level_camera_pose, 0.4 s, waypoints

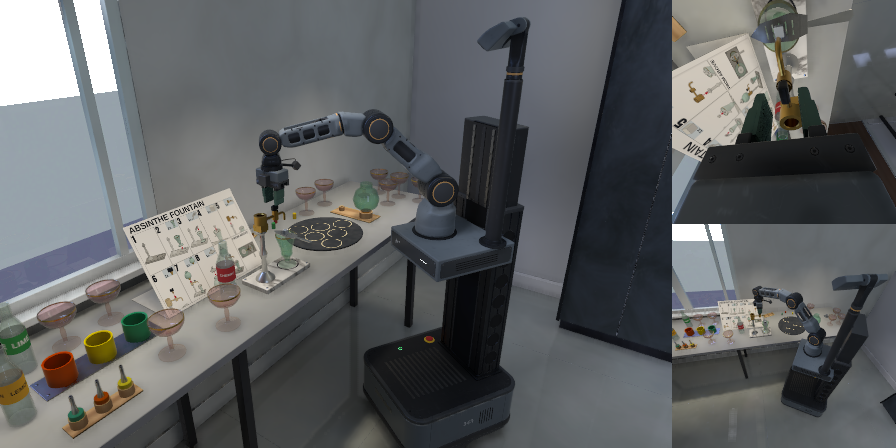R -214 531 1421, -1 100 -1, 82 0 -57, 34. Base. Camera 811, -1 40 92, 100 2 0
R447633605499600499582500443034 B500500500

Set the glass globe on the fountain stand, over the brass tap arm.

R458626620503600506587500451084
